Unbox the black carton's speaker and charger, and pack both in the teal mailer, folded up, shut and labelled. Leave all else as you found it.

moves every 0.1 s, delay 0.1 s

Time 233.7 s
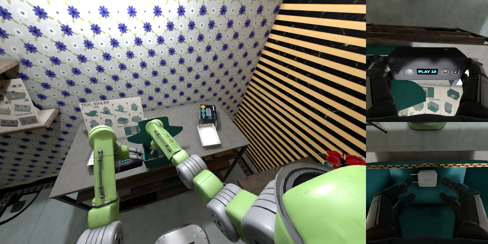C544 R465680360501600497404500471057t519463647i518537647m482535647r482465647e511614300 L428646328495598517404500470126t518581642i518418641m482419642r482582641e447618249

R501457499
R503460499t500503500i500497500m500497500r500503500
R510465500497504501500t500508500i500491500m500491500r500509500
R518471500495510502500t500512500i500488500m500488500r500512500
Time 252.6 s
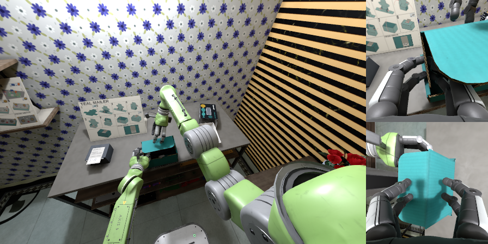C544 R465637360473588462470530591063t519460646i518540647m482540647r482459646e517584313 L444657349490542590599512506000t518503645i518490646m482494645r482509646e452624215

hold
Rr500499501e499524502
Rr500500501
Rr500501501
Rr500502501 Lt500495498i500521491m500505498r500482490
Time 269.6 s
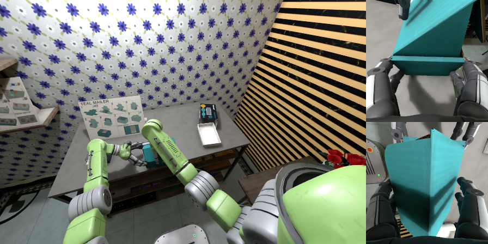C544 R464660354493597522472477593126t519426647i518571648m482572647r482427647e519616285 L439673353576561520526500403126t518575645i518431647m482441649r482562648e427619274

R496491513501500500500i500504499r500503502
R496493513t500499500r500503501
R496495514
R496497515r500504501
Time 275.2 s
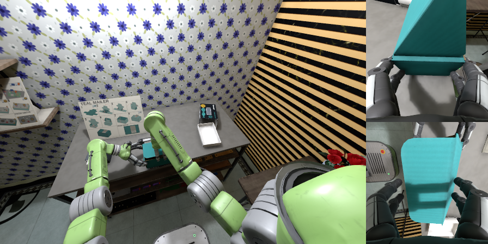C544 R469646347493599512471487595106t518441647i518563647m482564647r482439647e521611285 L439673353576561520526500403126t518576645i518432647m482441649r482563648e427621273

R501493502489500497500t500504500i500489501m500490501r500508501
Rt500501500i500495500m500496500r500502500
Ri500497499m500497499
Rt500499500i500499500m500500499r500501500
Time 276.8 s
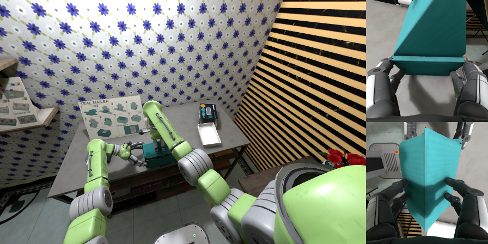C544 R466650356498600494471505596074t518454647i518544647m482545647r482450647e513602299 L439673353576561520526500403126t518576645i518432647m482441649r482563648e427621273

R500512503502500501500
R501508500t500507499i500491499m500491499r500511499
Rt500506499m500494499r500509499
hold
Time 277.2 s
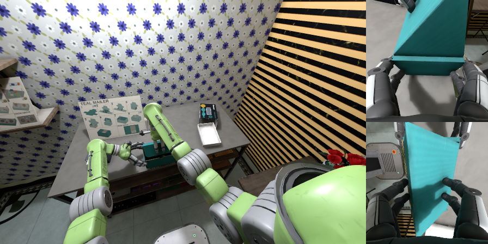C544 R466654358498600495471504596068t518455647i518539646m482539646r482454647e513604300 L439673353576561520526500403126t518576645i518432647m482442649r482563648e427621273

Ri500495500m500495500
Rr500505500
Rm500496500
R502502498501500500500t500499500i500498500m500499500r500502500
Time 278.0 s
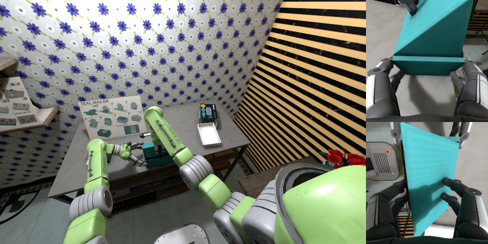C544 R466656357495600505471494596067t518456646i518539646m482539646r482455646e515611295 L439673353576561520526500403126t518576645i518432647m482442649r482563648e427621273

R505496486t500503500i500495500m500496500r500505500
R506488482500500499500t500505500i500491500m500492500r500510500
R507485478497500498500t500507500i500489499m500489499r500511499
R508487476495500498500t500501500i500502500m500502500r500501500
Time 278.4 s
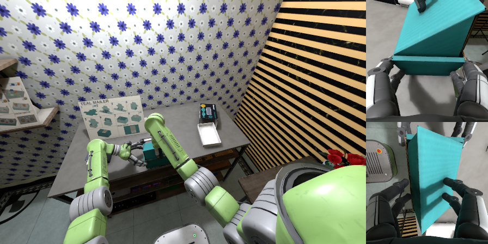C544 R467655352493599514472485595067t518457646i518540646m482540646r482458647e519615287 L439673353576561520526500403126t518576645i518432647m482442649r482563648e427621273

R506494481495500498500r500496500
Ri500506501m500507501
Ri500503500r500497500
R501500499
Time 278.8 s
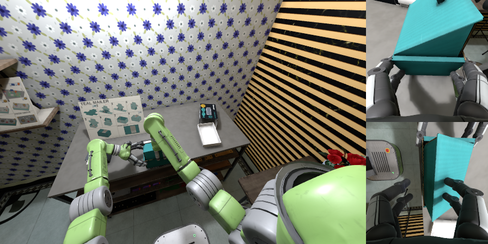C544 R470652345496600509471490595068t518459646i518543646m482543646r482459646e521613284 L439673353576561520526500403126t518576645i518432647m482442649r482563648e427621273

Lt500484505i500523504m500517501
Ri500499500 L501499499500500500500
R501500496499500500500m500499500
R502501492497500500500i500498501
R503507490496500499500m500497500
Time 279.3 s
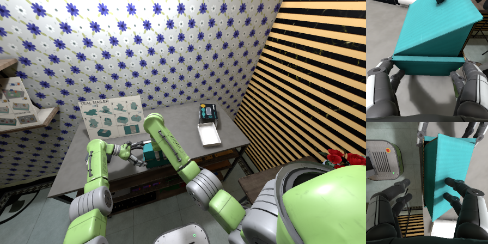C544 R470652345496600509471491595070t518458646i518544646m482544647r482458646e521612284 L439673353577561520526500403126t518576645i518432647m482441649r482563648e427621273

R504513490495500499500
R504515491496500499500i500495500m500496500
R503516493496500499500m500495500
R502515495496500499500i500495500m500495500
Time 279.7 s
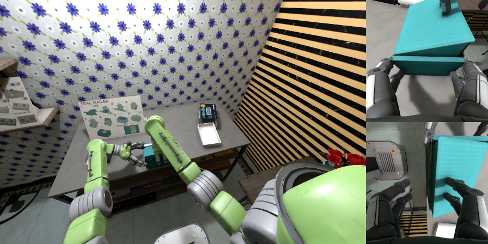C544 R471656341497600503471497596070t518458646i518545647m482545647r482458646e522613283 L439673353577561520526500403126t518576645i518432647m482441649r482563648e427621273

R502514496497500499500i500496500m500495500
R502512498497500499500
R502513498497500499500m500495500
R501509498i500500499
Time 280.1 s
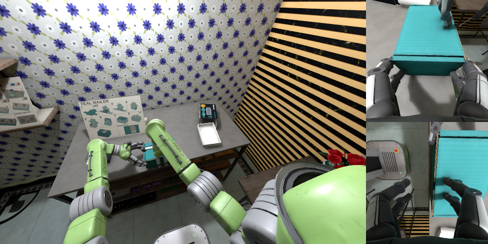C544 R471662340499600498471501596066t518458646i518540647m482543646r482458646e522614283 L439673353577561520526500403126t518576645i518432647m482441649r482563648e427621273

R501506498i500502500m500495501
R502506498498500500500i500503500
hold
R502501498i500503500
R502494498i500503500
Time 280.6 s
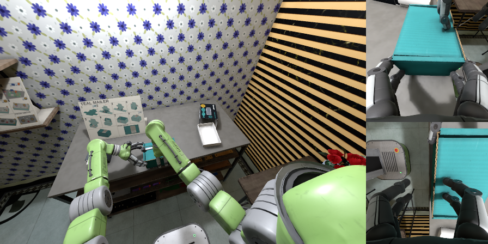C544 R471663340499600498471501596066t518458646i518540646m482542646r482458646e521615284 L439673353577561520526500403126t518576645i518432647m482441649r482563648e427621274

R501488498i500501500m500495501
R501483499m500499500
R501487499m500503499
R501493500
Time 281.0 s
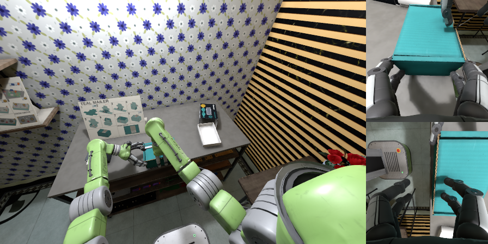C544 R471659339499600496471503596068t518458646i518543646m482538647r482458646e521612284 L439673353577561520525500403126t518576645i518432647m482441649r482563648e427621273

hold
R501499499m500502500
Rt500501500i500499500m500499500r500501500 Lt501486505i500521504m500516502r500483502
R504491502500500501500t500507500i500493500m500493500r500507500 Lt500494502i500509502m500507501r500493501
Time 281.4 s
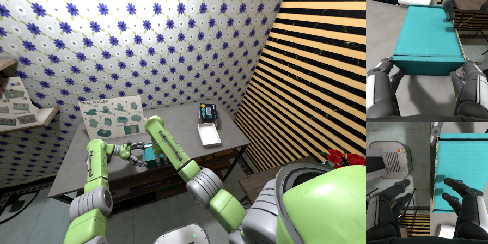C544 R471657339499600496471503596068t518458646i518543646m482542646r482458646e521611284 L439673353577561520525500403126t518576645i518432647m482441649r482563648e427621273

R509479508500500502500t500512500i500488500m500488500r500512500 Lt500501500i500500501m500499500r500501500
R515476515501500503500t500512500i500488500m500488500r500512500 Li500499500
R520482520500501503500t500512500i500488500m500488500r500512500 Lt500501500i500499500m500498500r500502500
R524489524500501503500t500511500i500488500m500488500r500512500 L493493497t500501500i500499500m500497500r500503500
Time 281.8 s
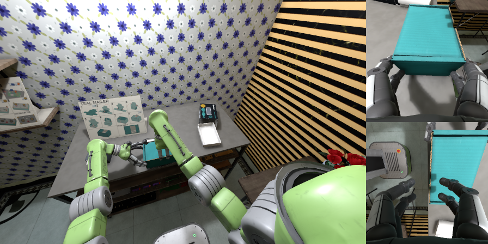C544 R475650344496600497471502596046t518470646i518532647m482531646r482469647e522607286 L439673353577561520525500403126t518578644i518429647m482441649r482563648e427621273

R525493525t500501500i500498500m500498500r500502500 L482485494t500496502m500494498r500503499
R525495525501500502500t500505499i500492498m500492498r500508498e507503515 L480476492501499501500t501494502m500501498r500496499
R524494525501500503500t500502500i500497500m500498500r500503500 L485468493503498503500m500506498r500491499
R522496521t500502500i500497500m500497500r500503500 L494469493507496507500m500508499r500490499
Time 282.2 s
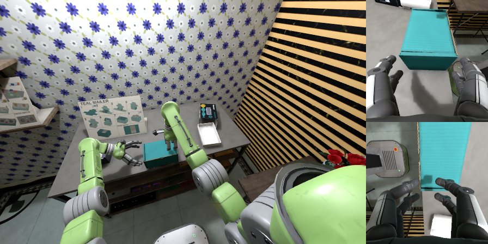C544 R485647355492600497472501596030t518477646i518524646m482522646r482477646e525606291 L432666351576562522527501404126t518574646i518428647m482439648r482563647e425618272

R519496517500501502500t500506499i500491498m500491498r500509498 L502474493512493512500t500499500m500510499r500490499
R512497510t500501501i500498501m500499501r500501501 L508480490515491515500m500511500r500489500
Rt500503499i500495499m500496499r500505499 L510480489516491516500m500511500r500488500
R501500500501500500500t500498501i500502502m500503502r500497502 L512483488516491515500m500512500r500488500
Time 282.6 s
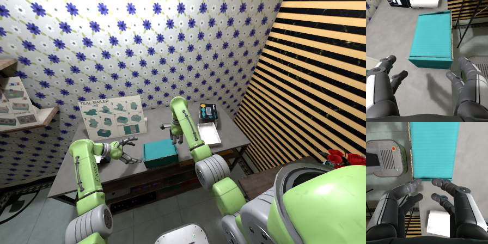C544 R491646361490599496473501596020t518482646i518518645m482517645r482483645e528605295 L432656349563568538534520408126t519572646i518428647m482449647r482552647e432623259

Ri500502501m500502501r500498501 L513486487516490515500m500512500r500488500
L514489485516490515500m500512500r500488500
Ri500501500 L515490484516491515500m500512500r500488500
R501499499 L516492484516491515500m500512500r500488500
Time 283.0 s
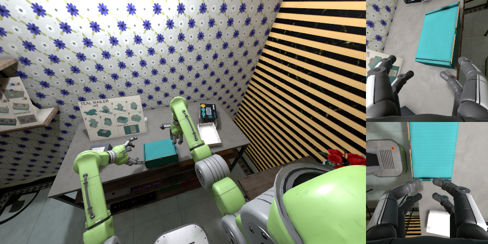C544 R491646362490599497473500596023t518480647i518520647m482519647r482481647e528606296 L436650345539568561538549421126t519572646i518428647m482463647r482538647e445630240

L517494484516490516500m500512500r500488500
L517495483516490516500t500492501i500504501m500502499r500498499
L516495483516490515500t500482501i500514503m500508497r500492497
L515496483516490515500t500489500i500503500m500503500r500497500
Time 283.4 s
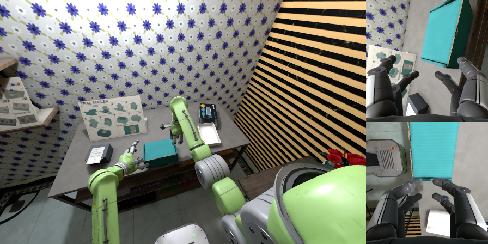C544 R491646362490599497473500596024t518480647i518520647m482519647r482480647e527606296 L443647338512557582533575443122t519568647i518430647m482475646r482526646e454634218

L515496484516490516500t500490499i500505499
L516497484516490516500t500491499i500506498m500501501r500498501
L516497485516491515500t500485500i500509499r500498501
L515497486516491515500t500483500i500510499m500501500
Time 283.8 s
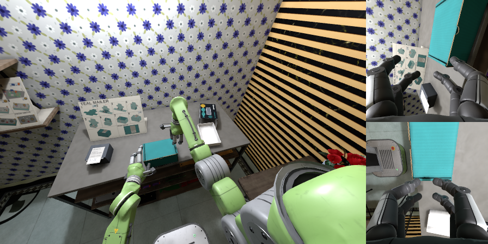C544 R491646362490599497473500596024t518480647i518520647m482519647r482480647e527606297 L449645331488537592520592465096t519552647i518440647m482478646r482522646e450634199

L515496487516491516500t500486500i500511500
L512495490514492513500t500488500i500512500
L506495494t500488500i500512500
Lt500488500i500512500
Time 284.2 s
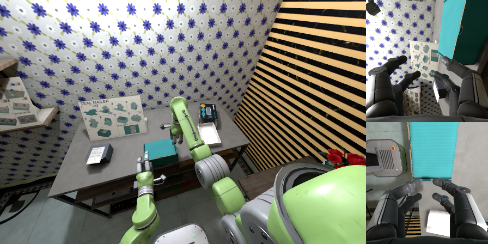C544 R491646362490599497473500596024t518480647i518520647m482519647r482480647e528606296 L454644327473515595505599486066t519535647i518453647m482479646r482521647e437637198

L500499499t500488500i500512500
Lt500494500i500512500
Lt500496500i500512500
Li500512500
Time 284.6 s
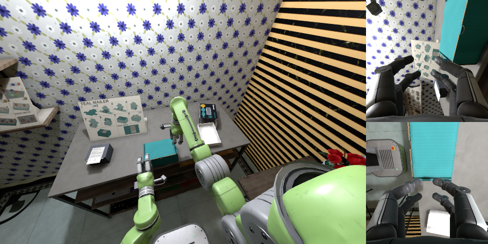C544 R491646362490599497473500596024t518480647i518520647m482519647r482480647e528606296 L454643327472514595504599486040t519522647i518467647m482479646r482521647e436637198

Lt500498499i500502499m500502499r500498499 B501503500
Lt500492498i500507498m500510497r500490497 B503512500
L500500499501500500500t500499500i500505500m500500501r500501500 B505525500
Lt500502501m500498501r500502501 B508538500
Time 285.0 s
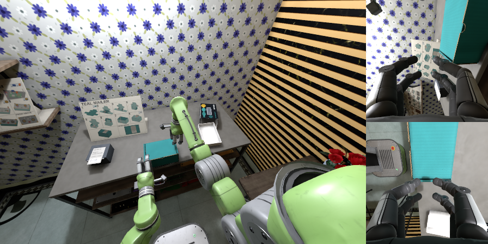C544 R490646362489599497473500596024t518480647i518520647m482519647r482480647e527606296 L453643327472514595504599486027t519518646i518475646m482483645r482516646e435637198

Lt500504501r500505501 B511548500
L494500498 B513555500
B513558500
B513557500
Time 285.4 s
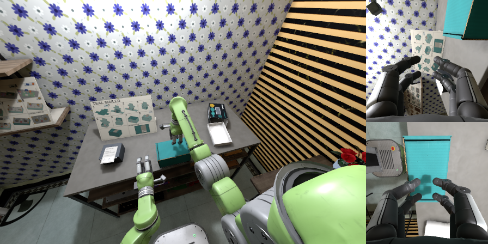C544 R490646362490599497473500596024t518480647i518520647m482519647r482480647e531606297 L453643327472514595505599487026t519521647i518479647m482479647r482520646e440637198

B512553500
B510546500
B508536500
B506524500
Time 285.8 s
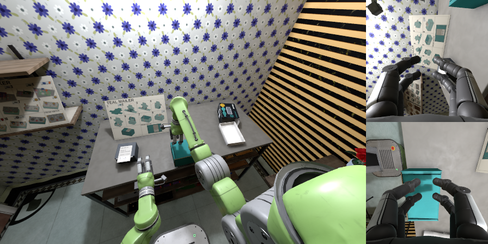C544 R492646362490599497473500596024t518480647i518520647m482519647r482480647e531606296 L455643326473514595505599487026t519521647i518479647m482479647r482521646e440637198

B503512501
hold
hold
hold
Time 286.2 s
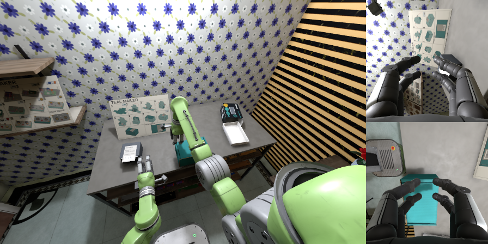C544 R492646362490599497473500596024t518480647i518520647m482519647r482480647e529606296 L455643327473514595504599487026t519521647i518479647m482479647r482521646e437637198

hold
hold
hold
hold
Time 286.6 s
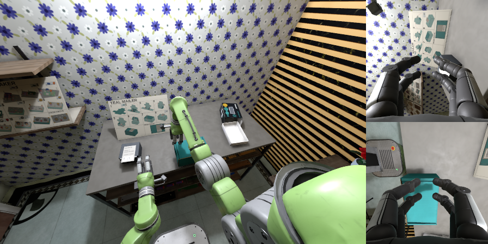C544 R491646362490599497473500596024t518480647i518520647m482519647r482480647e528606296 L454643327472514595504599487026t519521647i518479647m482479647r482521646e436637198

hold
hold
B500502500
B500512500
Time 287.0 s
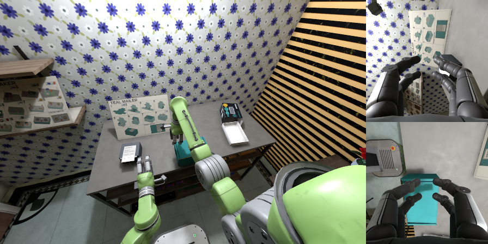C544 R491646362490599497473500596024t518480647i518520647m482519647r482480647e527606296 L454643327472514595504599487026t519521647i518479647m482479647r482521646e436637198

B500527500
B500540500
B500547500
B500548501
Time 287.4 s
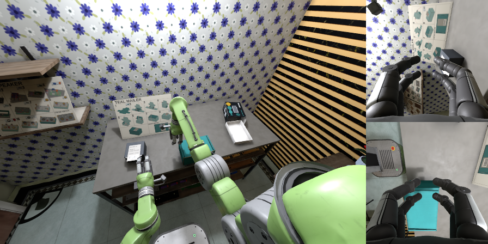C544 R489646362489599497473500596024t518480647i518520647m482519647r482480647e524606295 L452643326472514595504599487026t519521647i518479647m482479647r482521646e433637197

B500541501
B500528500
B500513500
hold
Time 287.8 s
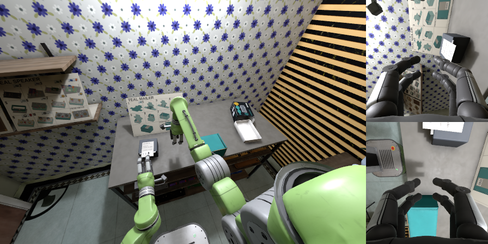C544 R493646363491600497473500596024t518480647i518520647m482519647r482480647e532606298 L456643327473514595505599487026t519521647i518479647m482479647r482521646e441637199

hold
hold
hold
hold
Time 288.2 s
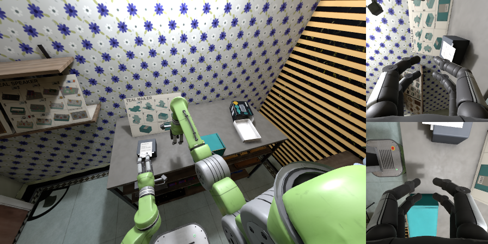C544 R490646362489599497473500596024t518480647i518520647m482519647r482480647e526606296 L453643326472514595504599487026t519521647i518479647m482479647r482521646e435637198

hold
hold
hold
hold
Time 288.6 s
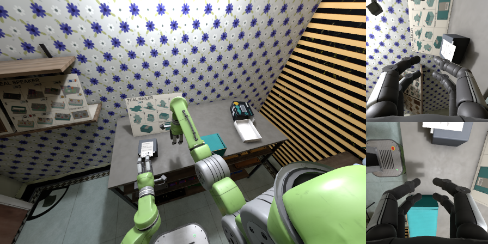C544 R491646362490599497473500596024t518480647i518520647m482519647r482480647e528606297 L454643327472514595505599487026t519521647i518479647m482479647r482521646e437637198

L498514504501502501500t500498500i500502500m500502500r500498500
L493529508503505501500t500495498i500507498m500507498r500493498
L490536509504506501500t500499500i500502500m500502500r500498500
L490536509503506501500t500496499i500506498m500506498r500494498
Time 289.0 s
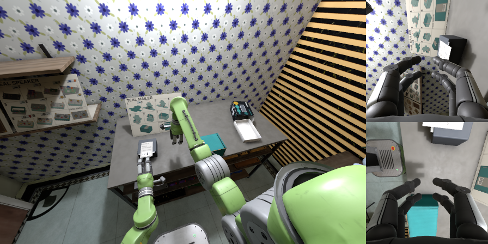C544 R491646362490599497473500596024t518480647i518520647m482519647r482480647e527606296 L452651329476511597503599490020t519518646i518482646m482483646r482517646e439638197

L491535511503505501500t500501501i500498501m500498501r500502501
L492533514502505501500
L493528520
L492522525
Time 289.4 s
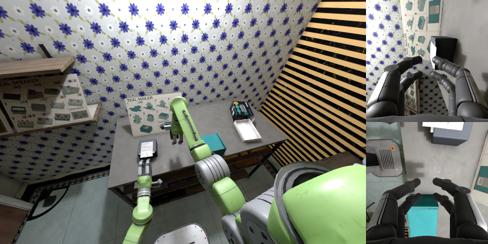C544 R491646362490599497473500596024t518480647i518520647m482519647r482480647e528606296 L448666335483507598501600493020t519518646i518482646m482482646r482518646e446642198

L494512524t500501500
L496504520
L497501517500500500500
L498500514
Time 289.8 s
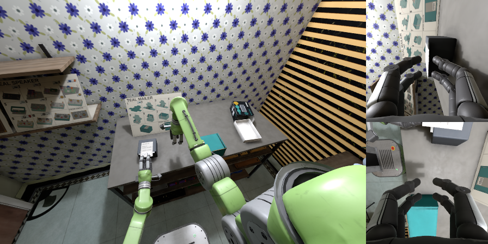C544 R491646362490599497473500596024t518480647i518520647m482519647r482480647e528606296 L446670345484507598501600493022t519519647i518481647m482482647r482518646e449646207

L499499508
hold
hold
Lt500497500i500503500m500503500r500498500
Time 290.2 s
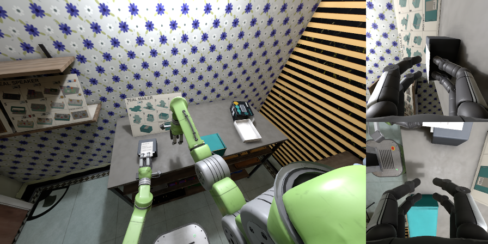C544 R491646362490599497473500596024t518480647i518520647m482519647r482480647e528606296 L445670348484507598501600493022t519519647i518481647m482482647r482518646e450647212

Lt500495500i500505500m500505500r500495500
hold
Lt500495500i500505500m500505500r500495500
Lt500495500i500505500m500505500r500495500
Lt500495500i500505500m500505500r500495500
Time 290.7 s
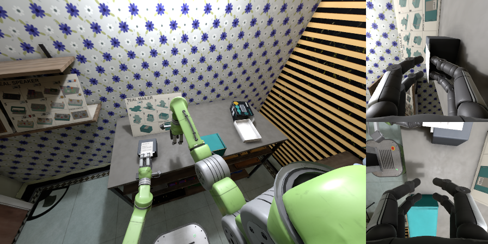C544 R491646362490599497473500596024t518480647i518520647m482519647r482480647e528606296 L445670348484507598501600493012t519514647i518486647m482486647r482514646e450647212

Lt500495500i500505500m500505500r500495500
Lt500495500i500505500m500505500r500495500
Lt500495500i500505500m500505500r500495500
Lt500499499i500502499m500502499r500498499
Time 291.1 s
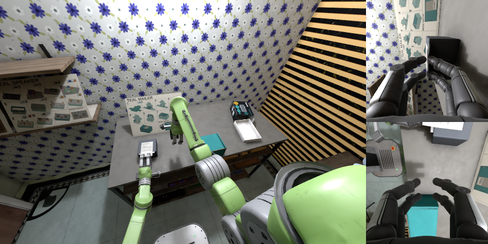C544 R491646362490599497473500596024t518480647i518520647m482519647r482480647e528606296 L445670348484507598501600493002t519508647i518491647m482491647r482509647e450647212

Lt500496498i500507497m500507497r500494497
Lt500493496i500512494m500512494r500489494
L500498499t500491496i500512494m500513494r500487494
L501487494m500512494
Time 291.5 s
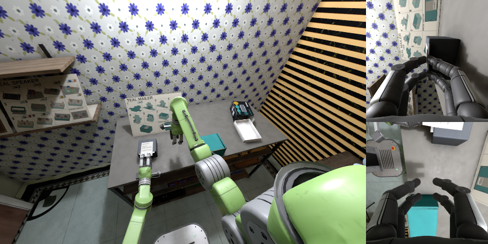C544 R491646362490599497473500596024t518480647i518520647m482519647r482480647e528606296 L445670348484507598501600493000t519507646i518493647m482493647r482507646e450647212

L502476489
L503472483
L503470483
L503472482
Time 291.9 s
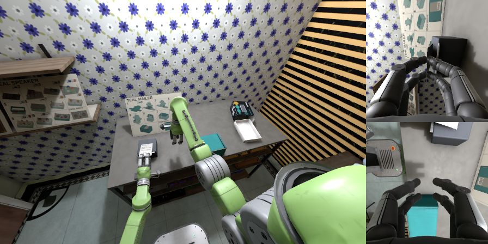C544 R491646362490599497473500596024t518480647i518520647m482519647r482480647e528606296 L446664345484507598501600493000t519506646i518494646m482494646r482506646e449644207

L503475480
L504477478
L504478478
L502486486
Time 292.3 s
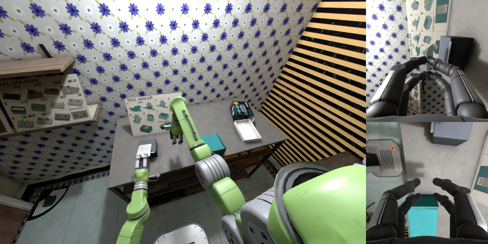C544 R491646362490599497473500596024t518480647i518520647m482519647r482480647e528606296 L447652336484507598501600493000t519506646i518494646m482494646r482506646e447639198

L501494495
hold
hold
hold
